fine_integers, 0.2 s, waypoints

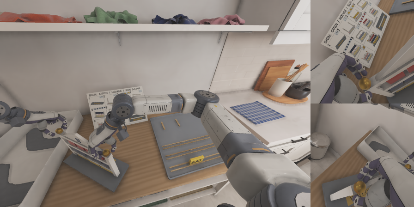R 423 69 239, 0 0 -100, 0 100 0, 34, tips 15 22 124, 24 72 125, 6 71 125, -10 40 65, -22 40 58. L 632 290 240, 0 1 -100, -72 70 0, 34, tips 15 -22 124, 24 -71 125, 6 -72 125, -10 -41 65, -22 -40 58. Base. Head -22 35. Camera 131 -32 646, 76 -30 -57, -37 -93 0
42265,6864,23925,-63,31410,-48,3417,1451,2229,12396,2397,7157,12508,586,7135,12517,-1003,3952,6486,-2179,3974,5827,63212,29018,24046,-12237,28910,93,3440,1496,-2192,12403,2418,-7100,12530,577,-7165,12480,-997,-4110,6483,-2183,-3964,5833,0,0,0,-3772,6119

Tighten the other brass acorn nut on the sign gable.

42215,6978,23890,-13161,28507,-34,3514,1466,2239,12398,2315,7190,12513,583,7216,12516,-1031,3959,6526,-2124,3877,5989,63218,29007,24032,-23347,21104,51,3497,1514,-2125,12408,2419,-7086,12529,575,-7171,12477,-997,-4010,6583,-2129,-3861,5989,1,45,6,-3767,6122
